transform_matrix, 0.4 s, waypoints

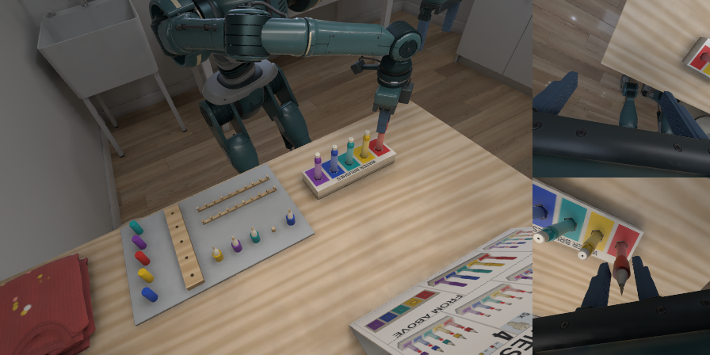R 508 51 125, -1 0 -100, -41 91 0, 30. L 463 278 244, 0 0 -100, 0 -100 0, 110. Base. Camera 829 -492 640, -57 32 -75, 62 77 -14
right matrix: -0.913 -0.408 -0.005 0.508 -0.408 0.913 0.001 0.051 0.004 0.003 -1.000 0.125; gripper: 0.030
left matrix: 1.000 0.000 0.000 0.463 0.000 -1.000 0.000 0.278 0.000 0.000 -1.000 0.244; gripper: 0.110
base: 0.000 0.000 0.000

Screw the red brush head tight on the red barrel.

right matrix: -0.170 -0.985 -0.005 0.509 -0.985 0.170 0.002 0.050 -0.001 0.005 -1.000 0.125
left matrix: 1.000 0.000 0.000 0.462 0.000 -1.000 0.000 0.278 0.000 0.000 -1.000 0.244
